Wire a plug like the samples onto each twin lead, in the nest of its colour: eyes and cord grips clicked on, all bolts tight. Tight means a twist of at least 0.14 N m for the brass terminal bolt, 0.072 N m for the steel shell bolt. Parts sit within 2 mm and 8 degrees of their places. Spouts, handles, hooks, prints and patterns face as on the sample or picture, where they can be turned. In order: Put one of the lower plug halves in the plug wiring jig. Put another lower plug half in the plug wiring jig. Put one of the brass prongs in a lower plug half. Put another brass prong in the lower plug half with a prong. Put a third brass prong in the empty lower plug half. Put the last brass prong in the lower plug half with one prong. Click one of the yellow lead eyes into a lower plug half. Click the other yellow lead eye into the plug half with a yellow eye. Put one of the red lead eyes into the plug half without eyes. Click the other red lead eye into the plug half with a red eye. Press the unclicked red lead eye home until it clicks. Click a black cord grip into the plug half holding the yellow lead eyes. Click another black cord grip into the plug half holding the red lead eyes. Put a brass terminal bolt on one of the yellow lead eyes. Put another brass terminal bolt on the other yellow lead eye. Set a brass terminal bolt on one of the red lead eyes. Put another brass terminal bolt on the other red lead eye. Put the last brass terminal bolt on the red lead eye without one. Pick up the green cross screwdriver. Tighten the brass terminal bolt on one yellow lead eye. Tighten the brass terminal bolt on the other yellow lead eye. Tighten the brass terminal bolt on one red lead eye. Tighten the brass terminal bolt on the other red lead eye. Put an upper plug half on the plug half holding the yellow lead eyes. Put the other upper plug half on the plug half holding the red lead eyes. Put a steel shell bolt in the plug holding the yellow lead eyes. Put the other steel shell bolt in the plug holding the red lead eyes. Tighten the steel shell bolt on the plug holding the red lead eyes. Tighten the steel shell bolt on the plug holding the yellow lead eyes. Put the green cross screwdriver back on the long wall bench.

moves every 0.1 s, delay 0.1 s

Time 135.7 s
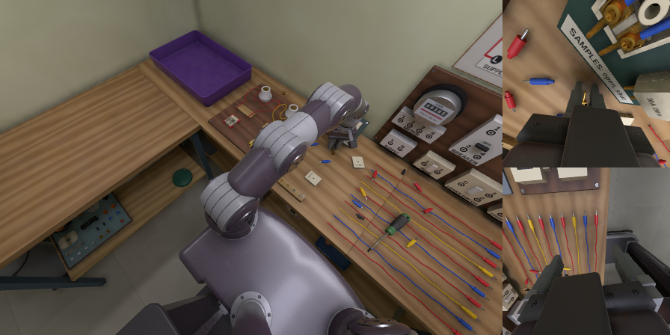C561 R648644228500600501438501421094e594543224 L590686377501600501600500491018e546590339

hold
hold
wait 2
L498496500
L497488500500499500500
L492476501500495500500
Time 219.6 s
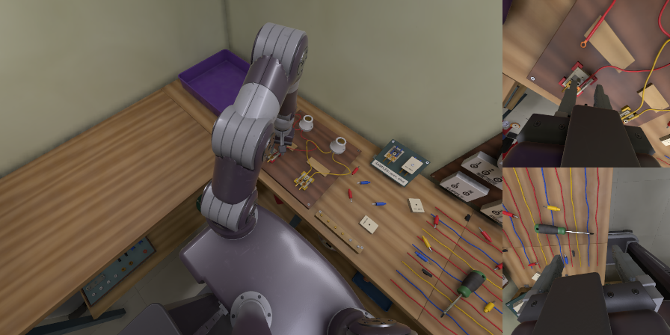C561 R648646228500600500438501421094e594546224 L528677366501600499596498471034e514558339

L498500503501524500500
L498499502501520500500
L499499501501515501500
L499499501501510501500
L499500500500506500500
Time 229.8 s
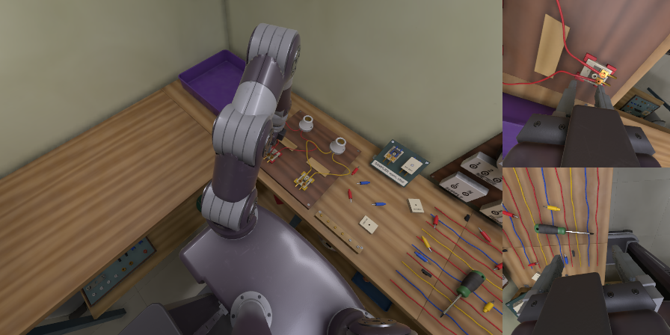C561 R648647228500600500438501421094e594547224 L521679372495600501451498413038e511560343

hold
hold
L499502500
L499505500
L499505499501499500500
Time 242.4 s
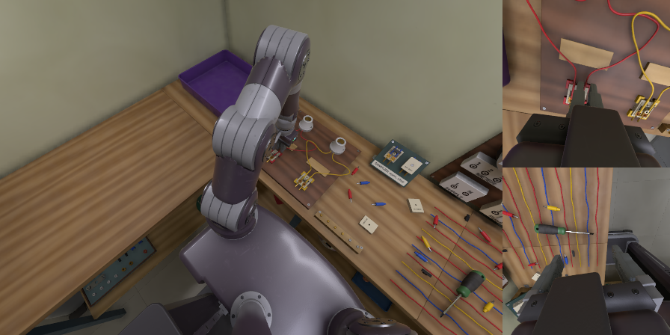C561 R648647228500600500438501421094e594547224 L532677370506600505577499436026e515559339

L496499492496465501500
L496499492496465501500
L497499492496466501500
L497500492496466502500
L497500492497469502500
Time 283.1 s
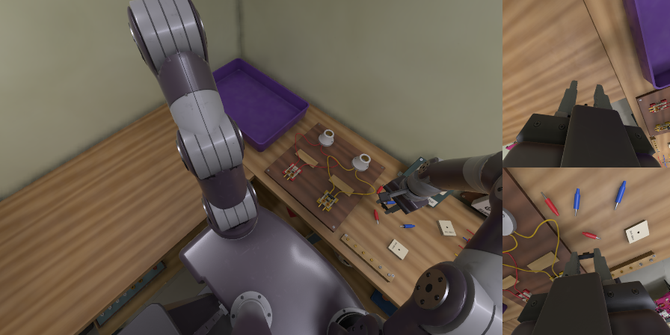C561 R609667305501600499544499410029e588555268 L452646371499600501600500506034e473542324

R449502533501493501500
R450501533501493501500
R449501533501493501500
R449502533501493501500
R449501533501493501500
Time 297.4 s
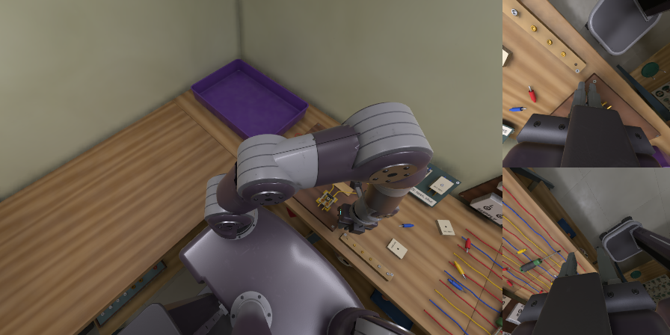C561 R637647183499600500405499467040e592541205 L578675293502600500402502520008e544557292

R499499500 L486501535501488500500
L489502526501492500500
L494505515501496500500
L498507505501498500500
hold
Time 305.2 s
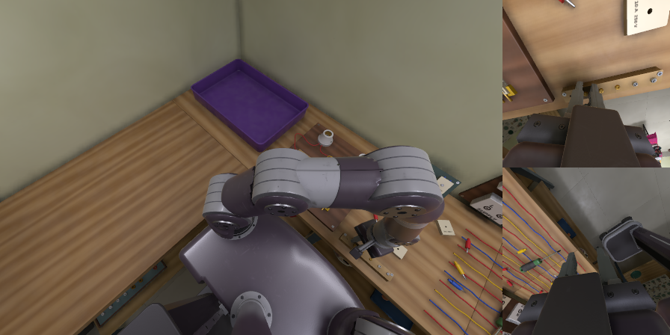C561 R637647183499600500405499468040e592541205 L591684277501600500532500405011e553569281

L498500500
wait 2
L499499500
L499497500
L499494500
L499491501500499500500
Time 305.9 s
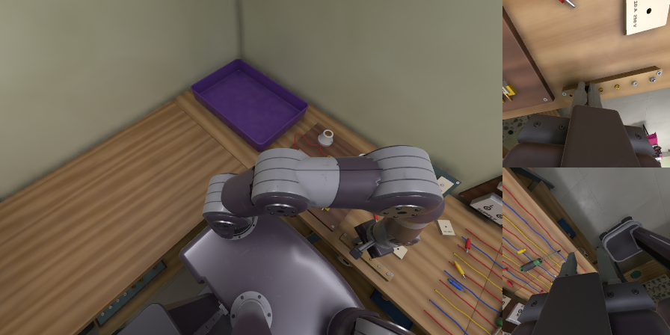C561 R637647183499600500405499468040e592541205 L591684277501600500532500405008e553569281

L497484503500495500500
L495479507500489500500
L492483513500478500500
L488490518500469500500
L486496520500465500500
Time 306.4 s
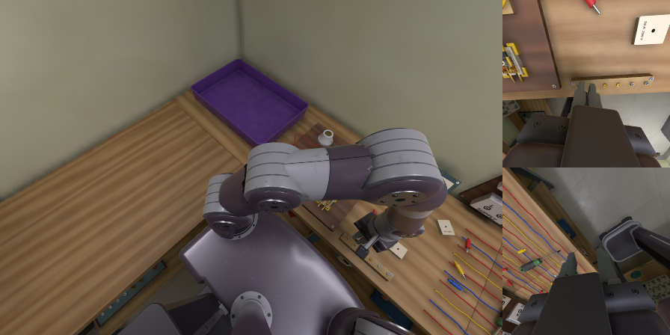C561 R637647183499600500405499468040e592541205 L588676281501600500555499416008e549562284

L486499521500464500500
L486499521500464500500
L485499521500464500500
L486499521500464500500
L486499521500464500500
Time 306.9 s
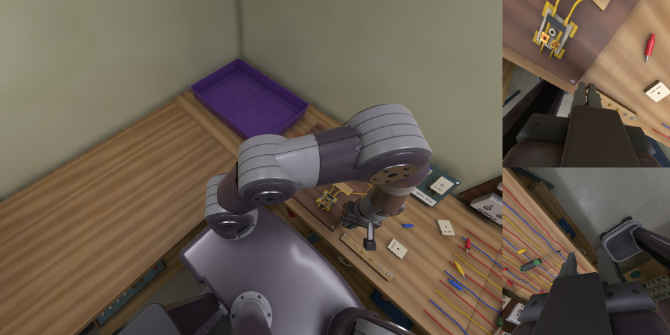C561 R637647183499600500405499468040e592541204 L581675292501600500596499471008e545559290

L486499521500464500500
L486500521500464500500
L485500521501464500500
L486499521501464500500
L486499521500464500500
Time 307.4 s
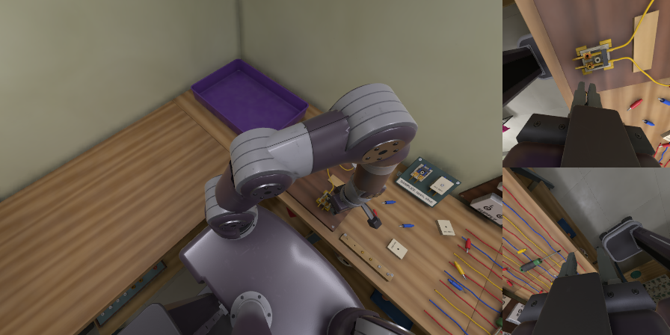C561 R637647183499600500405499468040e592541204 L574675304501600501592499539008e542557298

L486499521500465500500
L487500518500469501500
L489500516500473500500
L491500513501478500500
L493501509501484500500
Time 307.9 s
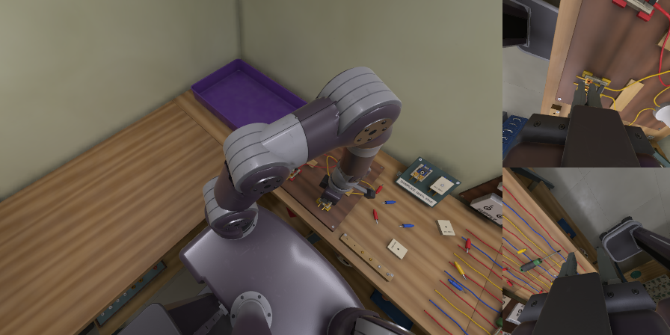C561 R637647183499600500405499468040e592541204 L567675314501600500554499584008e538556304

L496504505500491500500
L498506502500497500500
L499504500
hold
hold
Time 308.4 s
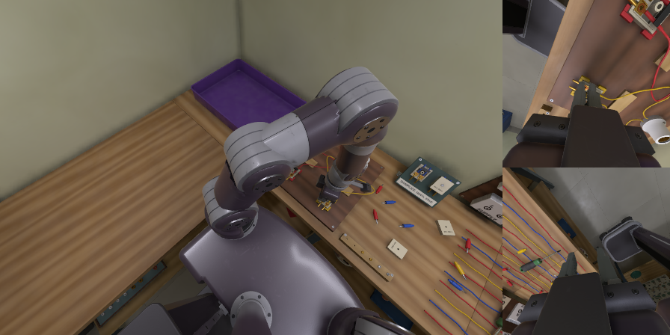C561 R637647183499600500405499468040e592541204 L566678316501600501543499590008e539557306

hold
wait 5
L499502501
L499505501
L499505500
L499504500
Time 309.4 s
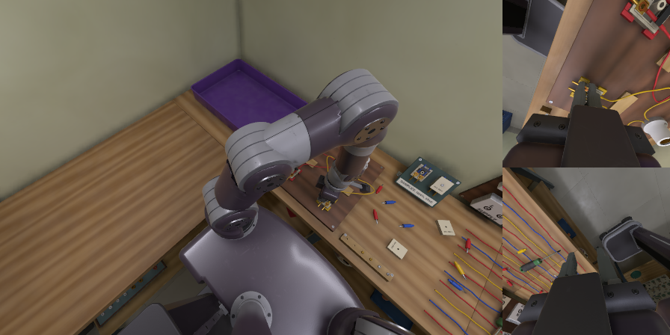C561 R637647183499600500405499468040e592541204 L566679316501600501543499590008e540558307

L499503500
L498502500
L498502500
hold
L499501501
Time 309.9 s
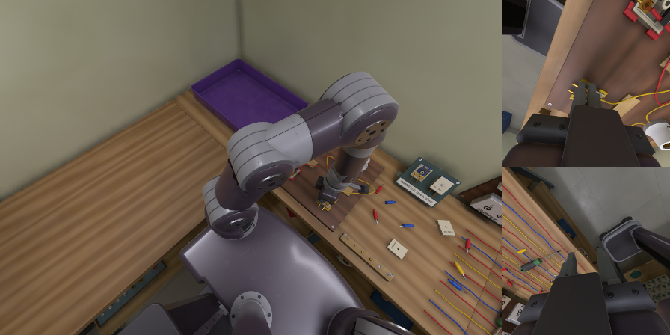C561 R637647183499600500405499468040e592541204 L566681316501600501543499590008e541560307

L499501501
L499501500
hold
hold
L499500500
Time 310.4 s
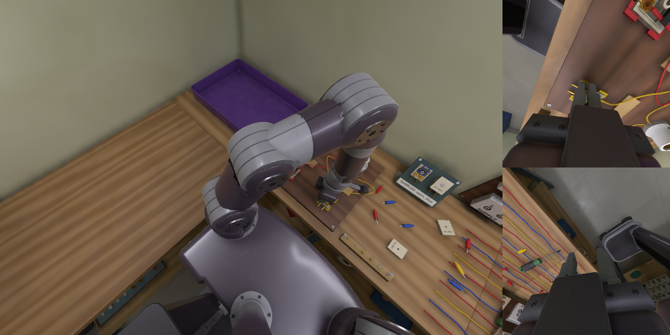C561 R637647183499600500405499468040e592541204 L566681316501600501543499590008e541560307

L499500500500500500507
hold
hold
hold
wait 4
L499493500
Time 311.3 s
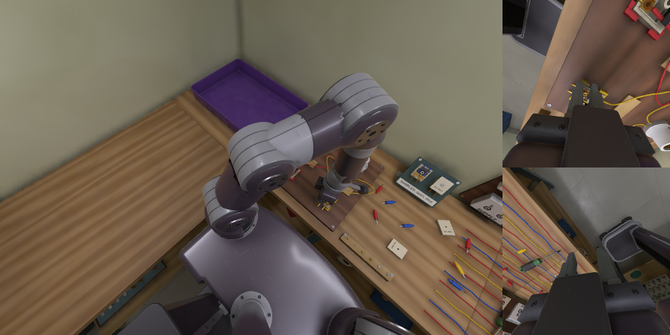C561 R637647183499600500405499468040e592541204 L566681316501600501543499590015e541560307

L500488498500502500500
L507486489500510500500
L515487478500520500500
L521492468500529500500
L524496462500533500500
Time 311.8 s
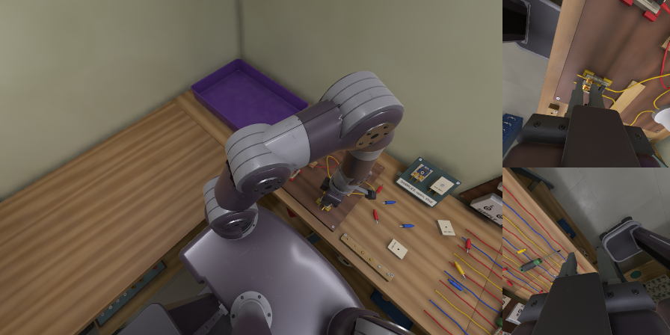C561 R638647183499600500405499468040e592541204 L570676311501600501557499582015e540557302

L526499460499535500500
L526500460499536500500
L526500460499536500500
L525500462499535499500
L523500465499532499500
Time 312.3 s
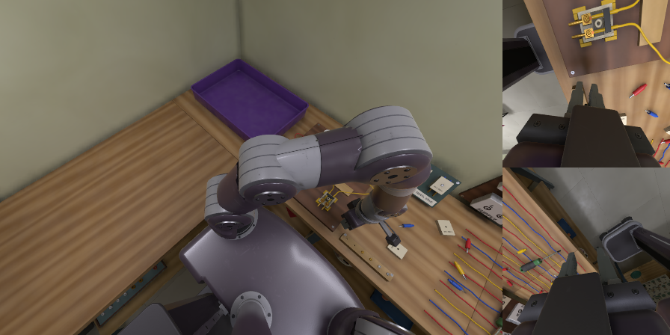C561 R637647183499600500405499468040e592541204 L584675290500600501596499530015e546560289

L520500469499527500500
L516501476499521500500
L511503482499516499500
L506505490499509499500
L501506497
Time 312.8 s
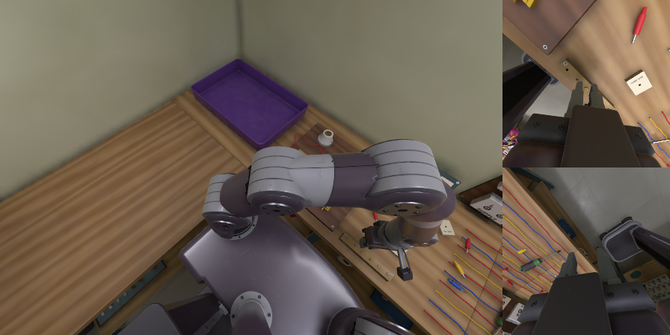C561 R637647183499600500405499468040e592541205 L594676274501600501599499483015e550565280

hold
L499501501
L499500501500500500500
hold
hold
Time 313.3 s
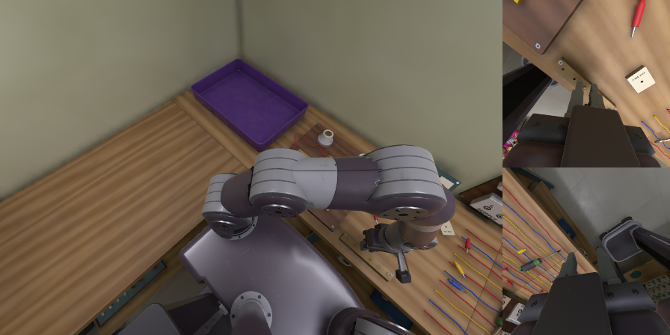C561 R637647183499600500405499468040e592541205 L595678274501600500598499480015e552566280

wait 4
L498503499
L498508498
L498510498500499500500
L498510498
L499509499
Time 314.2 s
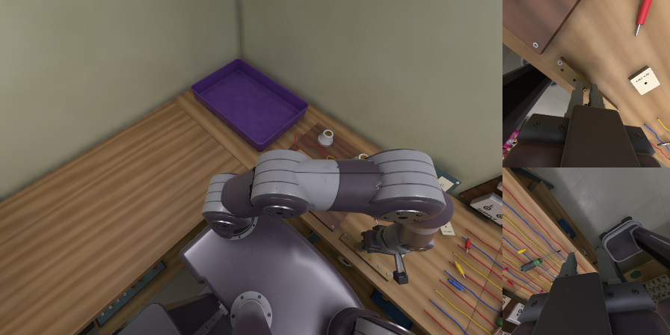C561 R637647183499600500405499468040e592541205 L594681273501600500598499481015e553569279

L499506500
L499502500
hold
L499499500500500500492
hold
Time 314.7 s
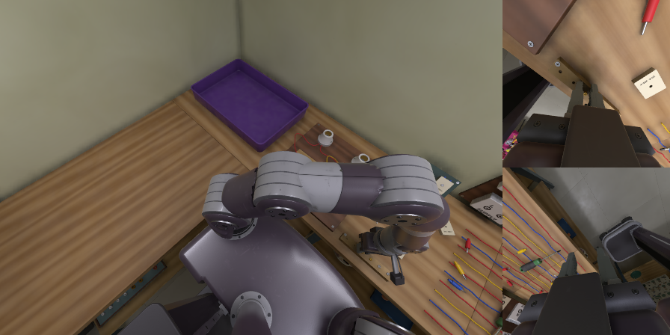C561 R637647183499600500405499468040e592541205 L594684273501600500598499481015e554571279

hold
hold
hold
L499499500500500499497
L499499500500500499504
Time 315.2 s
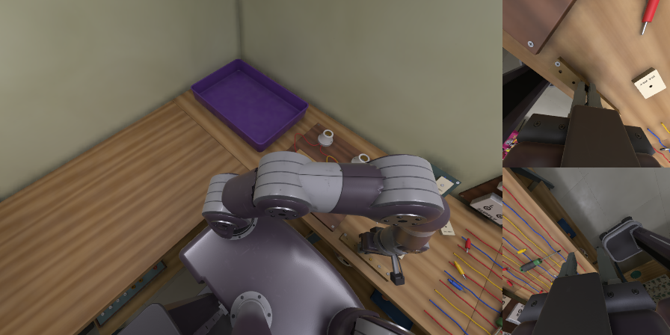C561 R637647183499600500405499468040e592541205 L594684273501600500598499481008e554571279

hold
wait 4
L499497501
L499493501
L498489501500501500500
L494484506500506500500
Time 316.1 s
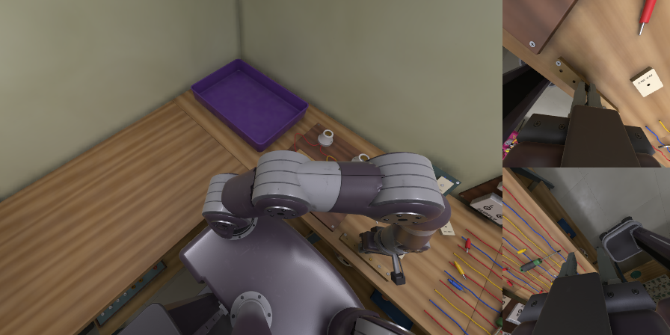C561 R637647183499600500405499468040e592541205 L594682273502600500598498481008e553569279

L489481513500514501500
L482485523500525501500
L475492531500533500500
L472497535500537500500
L472499536501538501500
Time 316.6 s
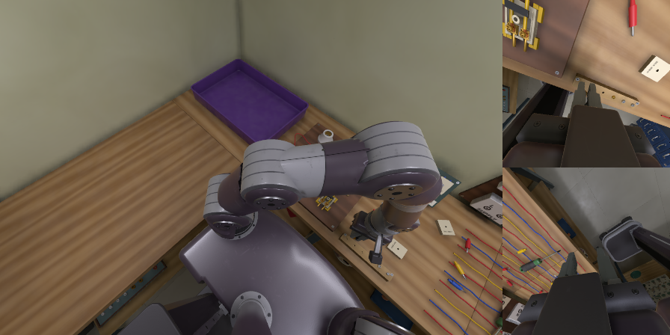C561 R637647183499600500405499467040e592541205 L586675284502600499581498442008e547561285

L472499535501538501500
L471499535501538500500
L472499536501538500500
L472500536501538500500
L472500535501538500500
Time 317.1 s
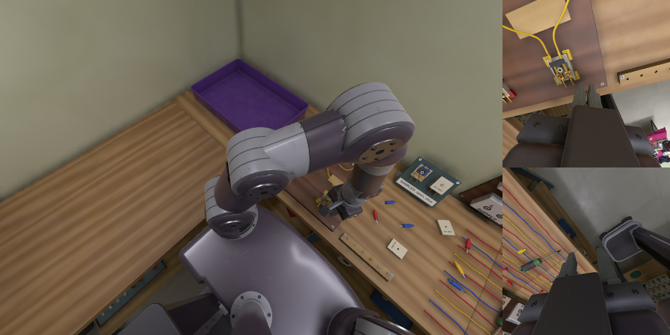C561 R637647183499600500405499468040e592541204 L571675304501600499522499402008e540556297

L471500535501538501500
L471499536501539501500
Re499500500 L472500536501538500500e489496524
L472500536501538500500
L473500535501538500500
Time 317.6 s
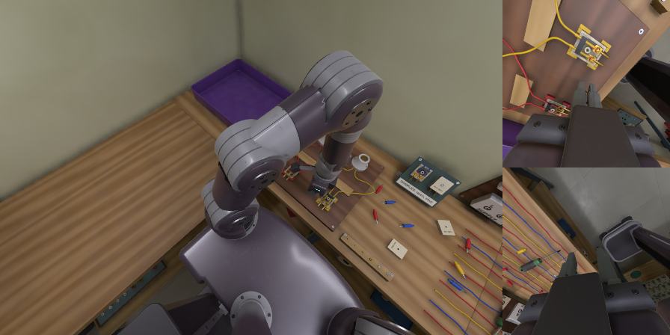C561 R638647183499600500405499468040e592541204 L556675323501600499451500413008e533554310

L475500533501535501500
L478500529502530501500
L481501523501524500500
L484502517501519500500
L491505510501511500500
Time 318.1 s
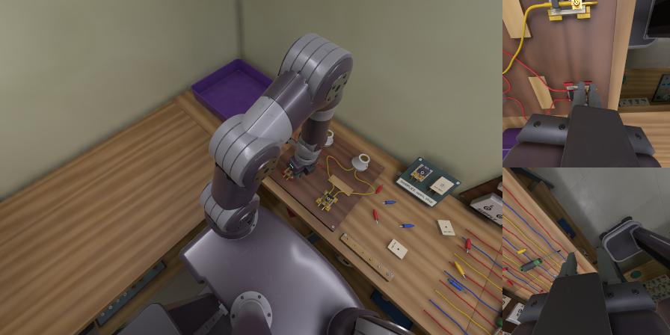C561 R638647183499600500405499468040e592541204 L544675338501600500412500453008e526554321

L497507503
hold
hold
hold
hold
hold
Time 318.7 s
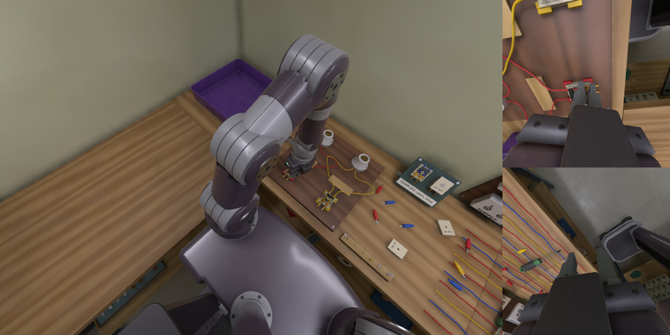C561 R638647183499600500405499468040e592541204 L543678339500600501409501459008e525555323

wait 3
L498503501
L498505502500501500500
L499505501
L499505500
L499504500
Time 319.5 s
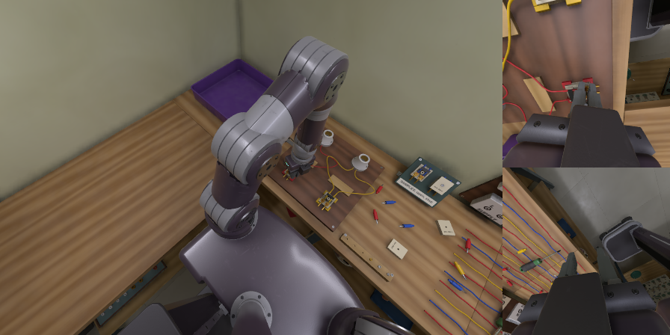C561 R638647183499600500405499468040e592541204 L543679340500600500409500459008e526557324

L499502500
L499501500
L499501500
L499502500
hold
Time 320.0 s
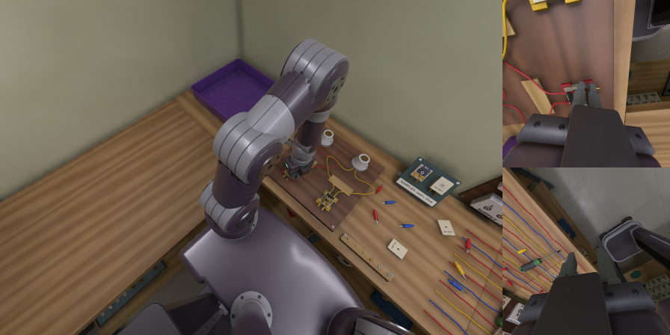C561 R638647183499600500405499468040e592541204 L543681340500600501409500459008e527558325

L499501500
hold
hold
L499500500500500500510
L499500500500500500506
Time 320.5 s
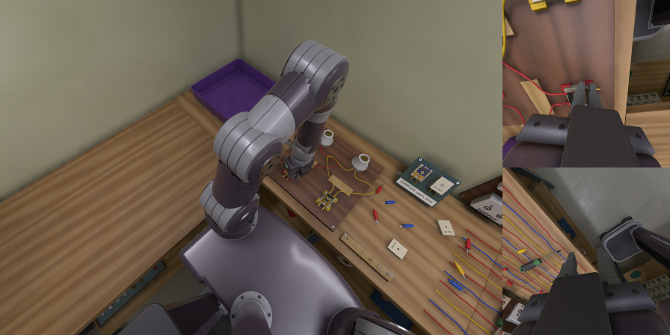C561 R638647183499600500405499468040e592541204 L543682340500600501409501459008e527558325

hold
hold
hold
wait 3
L499495500
L501489498500499500500
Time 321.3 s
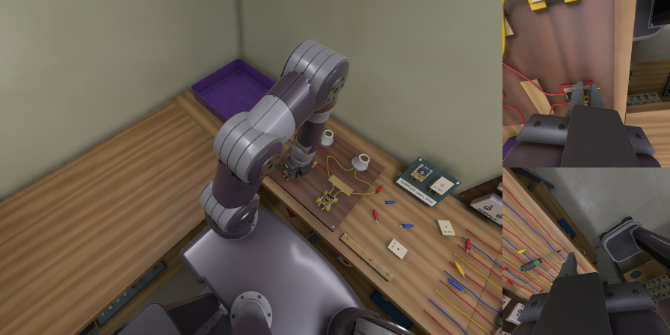C561 R638647183499600500405499468040e592541204 L543681340500600501409501459014e527558325

L508486490500494500500
L517486479500488500503
L526491468499481500500
L531496460499476499500
L534498456499474499500
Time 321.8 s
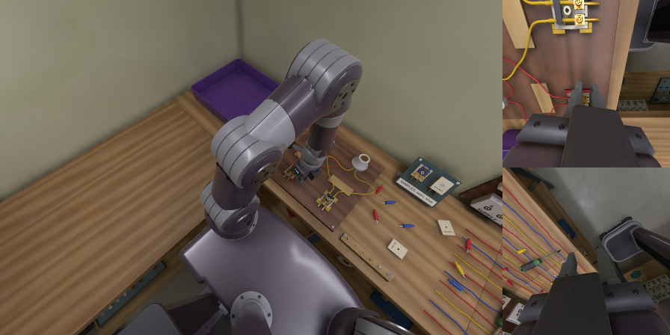C561 R638647183499600500405499468040e592541204 L550676331500600501417500444017e530554317

L535499455499474499500
L535500455499474499500
L535500455499474499500
L536500455499474499500
L536500455499474499500
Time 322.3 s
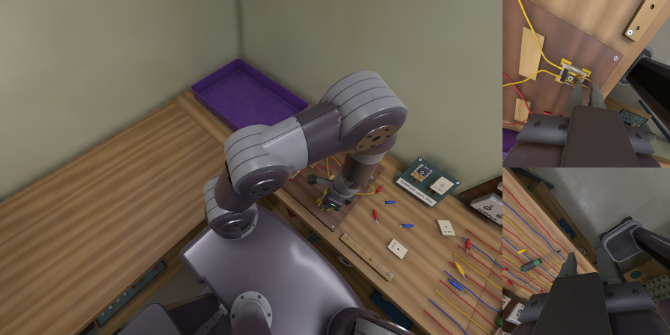C561 R637647183499600500405499468040e592541204 L570675307501600501454501411017e540556300

L536500455498474499500
L535500456498474499500
L534500457499475499500
L533500458499476499500
L529500463499479499500
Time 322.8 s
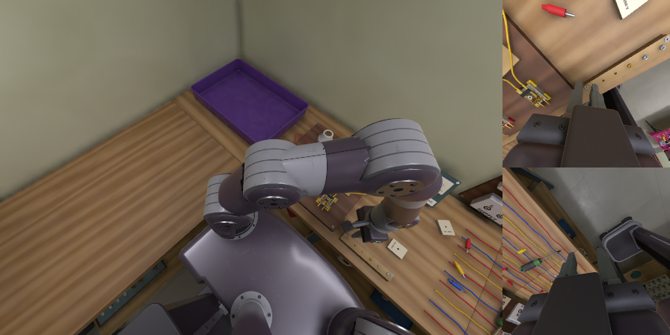C561 R637647183499600500405499468040e592541205 L589675283501600501501501400017e549562285

L524500469499482499500
L519501476499486499500
L513503483499490499500
L507505491
L502506497
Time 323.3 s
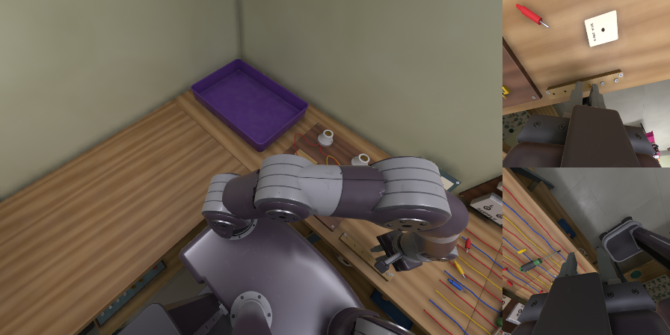C561 R637647183499600500405499468040e591541205 L602676267501600501532500405017e554569277

hold
L499501500500499500500
hold
hold
hold
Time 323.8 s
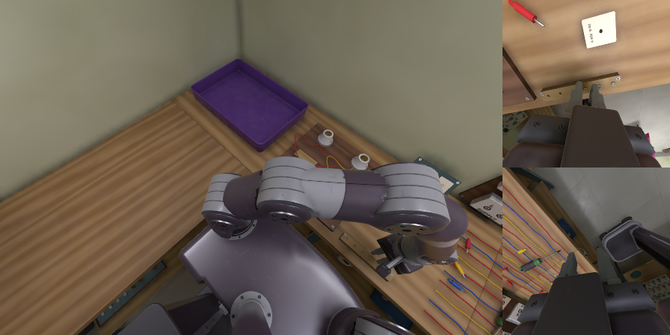C561 R637647183499600500405499468040e592541205 L602678266501600500534500406017e555571276

hold
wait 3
L498503500
L497507499
L496509498499501500500
L496510498
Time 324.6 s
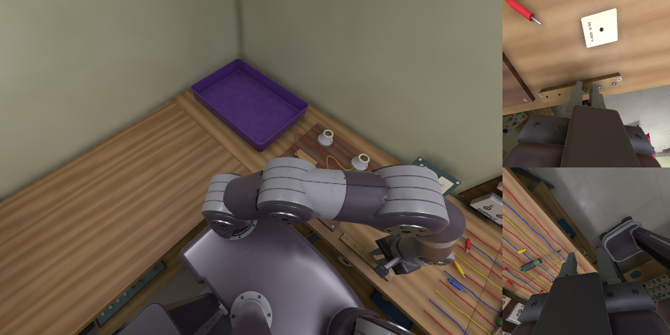C561 R637647183499600500405499468040e592541205 L602680266501600500533500406017e555572276

L498508500
L499505500
L499503500
hold
hold
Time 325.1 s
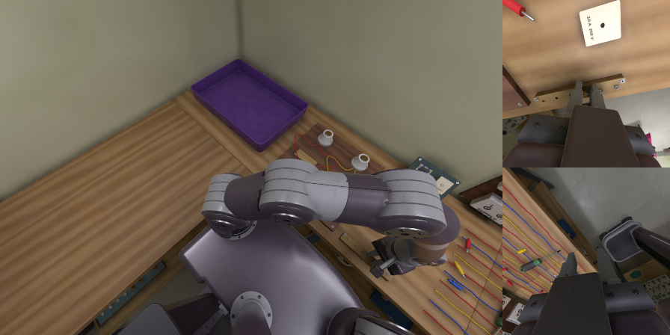C561 R637647183499600500405499468040e591541205 L601684266501600499533499405017e556574275

L499499500500500500490
hold
hold
hold
L499499501500500499497
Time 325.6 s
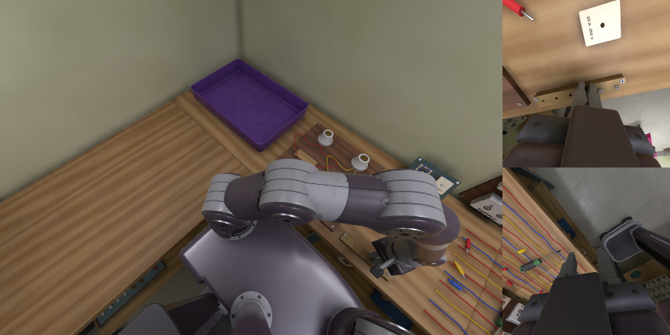C561 R637647183499600500405499468040e591541205 L601684266501600499533499405008e556575275

hold
hold
L499498500
L499496500
L499494500
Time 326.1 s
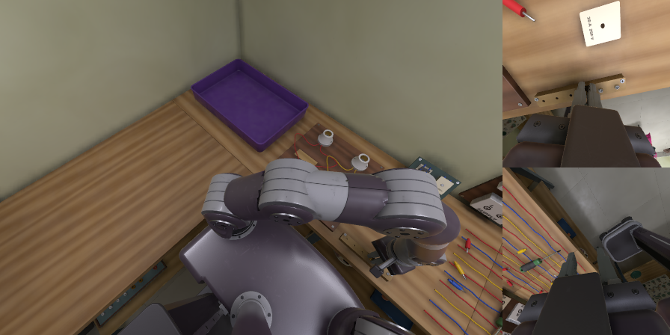C561 R637647183499600500405499468040e591541205 L601683266502600500533499405008e556574275

L498491501500499500500
L494485506500495500500
L489481513500489500500
L479485525500479500500
L470491537500470500500
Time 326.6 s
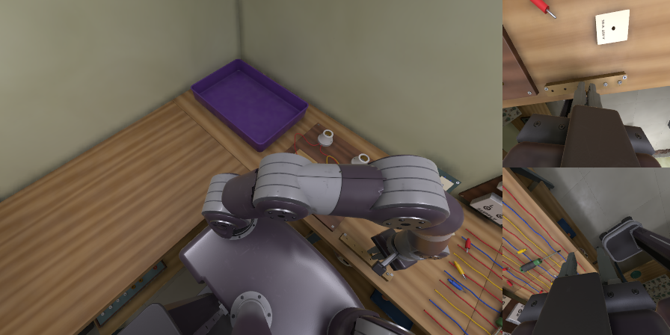C561 R637647183499600500405499468040e591541205 L598677270502600500544499410008e553568277

L465495542500465501500
L464498543500464501500
L464499544501463500500
L463499545501463500500
L463500545500463501500
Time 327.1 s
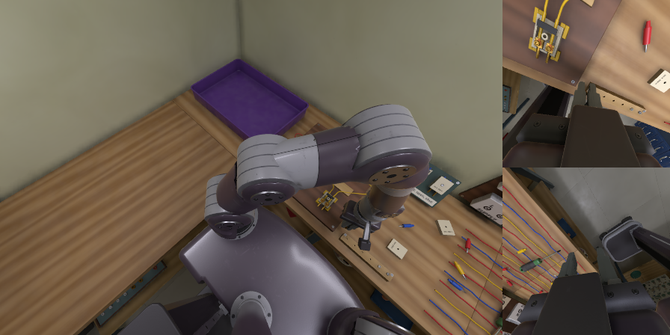C561 R637647183499600500405499467040e592541204 L579675293502600500591498458008e545559290

L463500544500463501500
L463500544501463501500
L464499544501463500500
L465499545501463500500
L466500546501463501500
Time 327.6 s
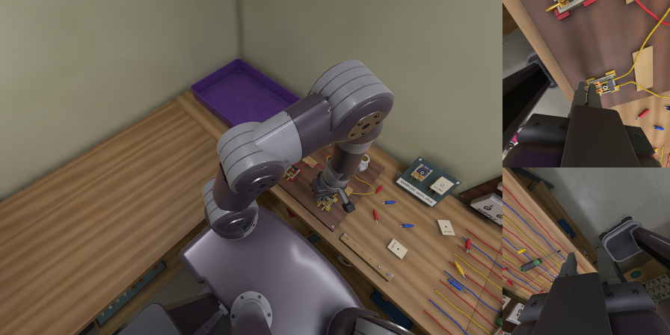C561 R637647183499600500405499468040e592541204 L560675317502600500596498527008e535554306

L466500546501464501500
L467500544501465500500
L468500539501468500500
L471501533501473501500
L475502525501478501500
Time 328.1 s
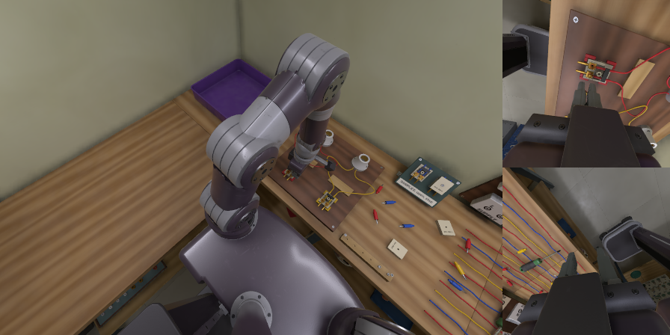C561 R638647183499600500405499468040e592541204 L543675340502600501561498579008e524554321

L481503518501484501500
L489505510500491500500
L496506504500497500500
L499504501
L499501500
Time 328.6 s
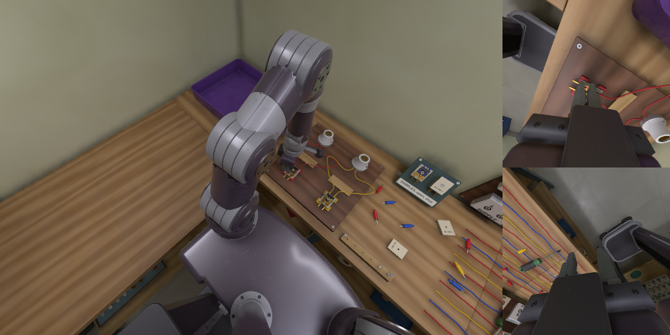C561 R638647183499600500405499468040e592541204 L537678346501600501543499590008e520555327

hold
hold
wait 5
L499502500
L499505500
L499505500
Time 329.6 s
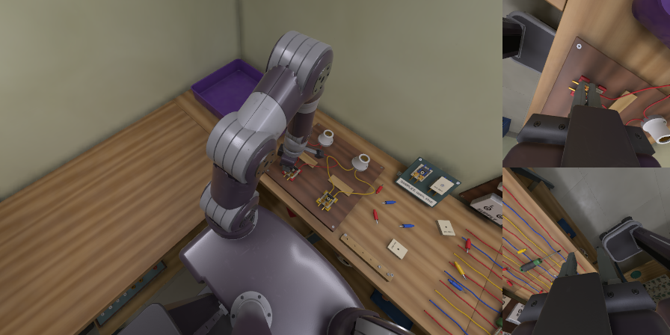C561 R638647183499600500405499468040e592541204 L537678346501600501544498590008e521556327

L499504500
L499504500
L498503500
L498502500
L499501500
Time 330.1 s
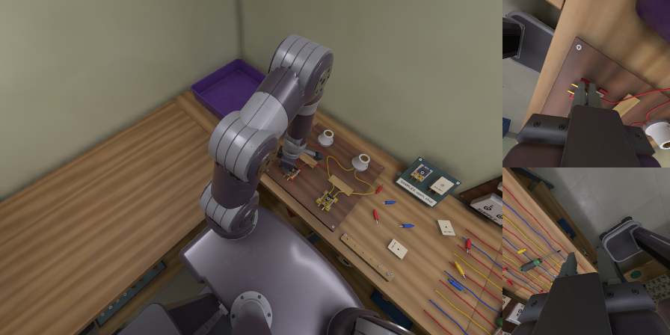C561 R638647183499600500405499468040e592541204 L536681346501600501544498590008e522558329

L499501500500500500504
L499501500
L499501500
hold
hold
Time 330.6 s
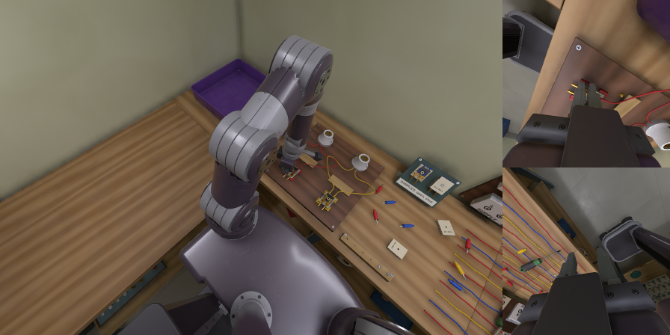C561 R638647183499600500405499468040e592541204 L536682347501600502544498590008e522559329

hold
L499500500500500500510
L499500500500500500506
hold
hold
